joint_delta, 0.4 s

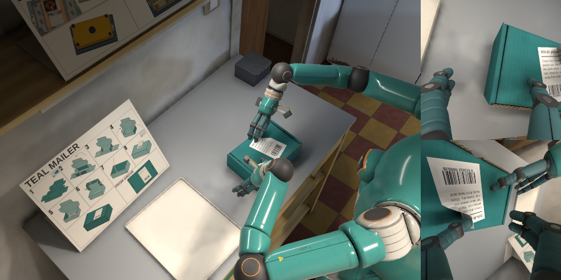R joints 81 31 -45 78 92 -78 -43, 522 64 963, -9 61 -79, -12 78 62, 61, tips 0 -40 139, 12 39 140, -12 38 140. L joints 61 70 -49 133 -128 76 -10, 460 178 910, 50 -17 -85, 1 -98 20, 126, tips 0 74 146, 12 -73 147, -12 -73 147. Torso joints 457. Base. Camera 120 775 2008, 40 -46 -80, -76 -64 -1

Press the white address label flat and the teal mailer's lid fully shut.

R545485450483458455536489t500506497i500495496m500495496 L509487486495494521497500t500497501i500500500m500500500 B500500500
